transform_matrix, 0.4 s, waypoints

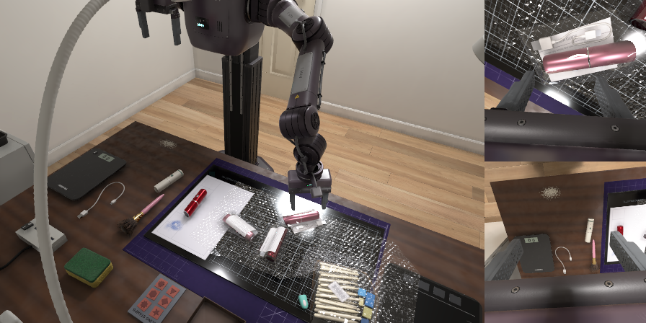R 442 39 417, 0 0 -100, 0 100 0, 110. L 508 576 53, -9 10 -99, 43 -89 -13, 75. Camera 1142 709 716, -68 -38 -63, -50 87 1
right matrix: -1.000 0.001 -0.002 0.442 0.001 1.000 -0.002 0.039 0.002 -0.002 -1.000 0.417; gripper: 0.110
left matrix: 0.896 0.434 -0.091 0.508 0.442 -0.892 0.099 0.576 -0.039 -0.129 -0.991 0.053; gripper: 0.075

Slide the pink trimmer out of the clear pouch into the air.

right matrix: -1.000 0.001 -0.001 0.442 0.001 1.000 -0.001 0.039 0.001 -0.001 -1.000 0.418
left matrix: 0.896 0.433 -0.097 0.509 0.442 -0.889 0.119 0.575 -0.035 -0.149 -0.988 0.033
